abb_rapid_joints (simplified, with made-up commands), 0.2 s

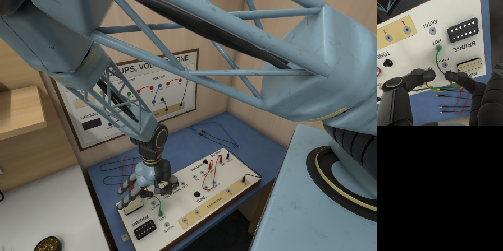R joints -37 62 -35 129 -80 -31 51, 513 32 93, 0 1 -100, 69 72 1, 19, tips 0 -22 158, 30 124 158, 0 20 160, -30 125 157. Torso joints 777. Base. Camera 182 341 724, 44 -68 -59, -84 -55 2
MoveAbsJ [-36.6,62.1,-34.9,128.6,-80.4,-31.5,51.0], v10, fine, tool0;
g_MoveTo 19.3;
Set_thumb [0.0,-22.5,157.9];
Set_index [30.3,123.9,157.8];
Set_middle [0.0,20.1,160.0];
Set_ring [-30.3,124.7,156.7];
Set_torso [777.0];
Set_base [0.0,0.0,0.0];

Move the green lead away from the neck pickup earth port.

MoveAbsJ [-36.6,64.9,-34.5,127.4,-77.2,-32.4,49.1], v100, fine, tool0;
g_MoveTo 19.0;
Set_thumb [0.0,-22.4,158.0];
Set_index [30.3,125.1,156.9];
Set_middle [0.0,20.4,160.2];
Set_ring [-30.3,124.3,157.2];
